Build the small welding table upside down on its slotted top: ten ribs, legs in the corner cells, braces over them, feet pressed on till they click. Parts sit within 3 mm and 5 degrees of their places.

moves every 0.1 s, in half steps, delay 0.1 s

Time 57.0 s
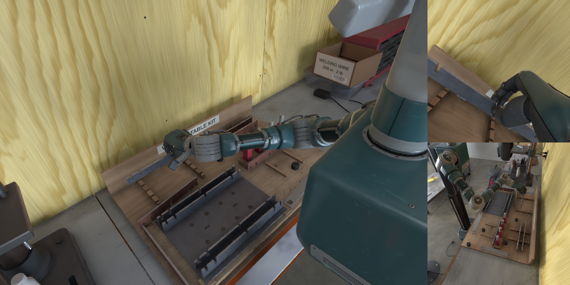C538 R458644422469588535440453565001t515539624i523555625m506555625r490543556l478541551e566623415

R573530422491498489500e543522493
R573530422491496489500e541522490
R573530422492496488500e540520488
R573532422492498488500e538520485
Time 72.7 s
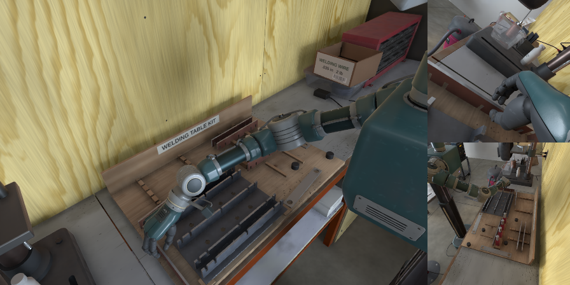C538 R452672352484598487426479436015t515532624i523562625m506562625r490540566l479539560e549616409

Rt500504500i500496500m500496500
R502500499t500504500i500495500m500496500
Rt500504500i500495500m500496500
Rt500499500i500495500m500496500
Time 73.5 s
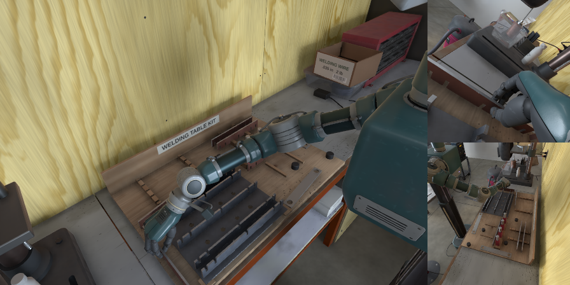C538 R452674352484598487426479436001t515539624i523555625m506555625r490540565l478539558e550617408

Rr500500497l501501497
R503496501r500500497
Rr500500497l500500498
Rr500500497l500500498
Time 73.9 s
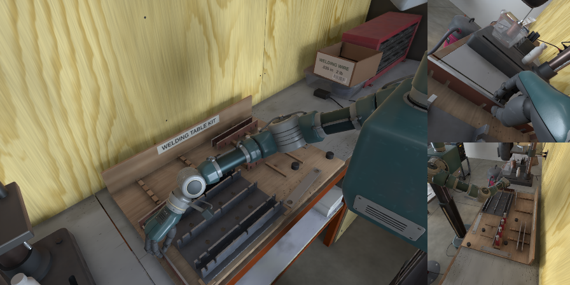C538 R452674352484598487426479436000t515540623i523555625m505555625r490540561l479540555e550617408

hold
Rr500501497l500501498
Rl501498501
R503496498
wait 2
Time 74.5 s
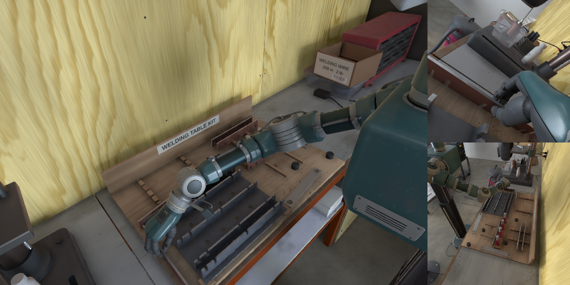C538 R452674352484598487426479436000t515539623i523555625m505555625r491541557l479538554e550617409

hold
Rl501500500
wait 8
R503474498e496484512
R503450498e494472521
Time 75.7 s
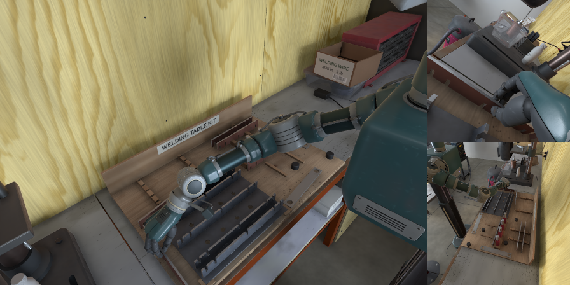C538 R452672352484598486426479436001t515539624i523555625m505555625r491541557l480538554e550616410

R505428504498500497500e492466524
R512418511496500491500e496462529
R529424529493500486500e509466542
R548444547492500484500e528478553
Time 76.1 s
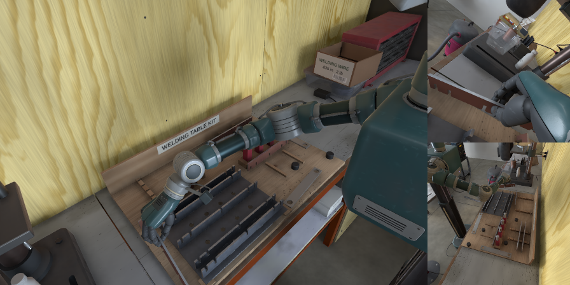C538 R453658353488598485425481437000t515539624i523555625m505554624r491541557l480538554e549610414

R564472563492500484500e543492558
R566494564492498484500e549502552
R550512546493498486500e538510532
R529522526496500491500e520512513
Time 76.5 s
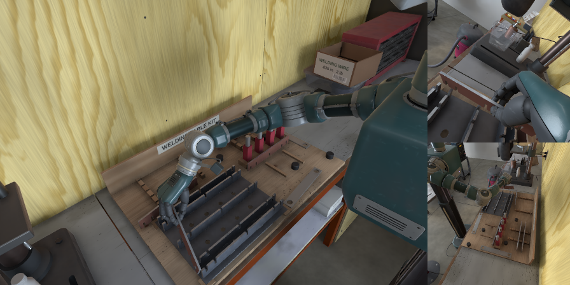C538 R466654366499598479423486437000t516539624i523556626m505552623r491541557l480538554e557607426

R513516508497500495500e508508502
R504506502l500500501
R501498497502498499500
hold
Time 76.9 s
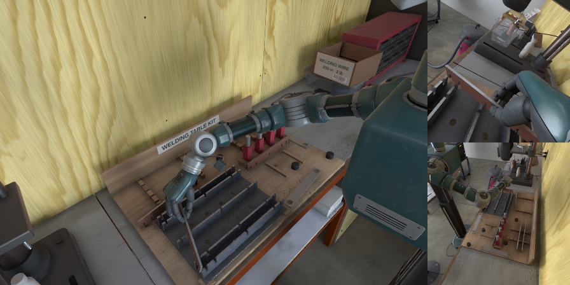C538 R469657368502597477423487438000t517539624i523556626m505551623r491541557l479538554e560609428

hold
hold
R502498499i499490496
R502500499
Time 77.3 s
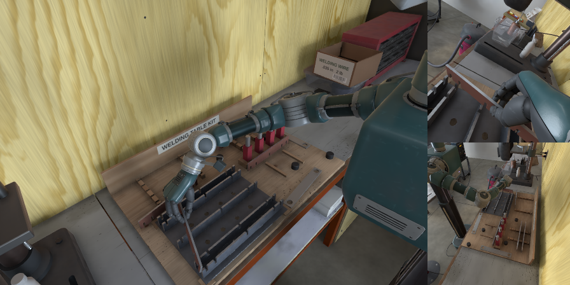C538 R469657368503597478423488437000t517539624i523556626m505551623r491541557l479538555e560609428

R500502500
hold
hold
hold
R501496497498492497500
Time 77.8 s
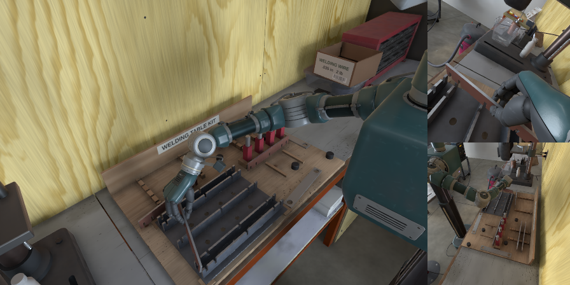C538 R468658369503597478423488437000t517539624i523557626m505551623r491541557l479538555e560609427

R499496498497484492500
R496498498497478488500
R496498498496472486500e456484467
R496498498493468486500e450474461
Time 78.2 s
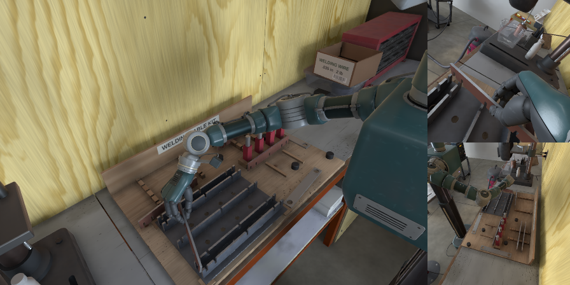C538 R468658369510597476429490430000t518539624i523557626m505551623r491541557l479538555e556609424

R496496498493470486500
R498496497495476489500
R501496497497482492500
R502496499499490496500
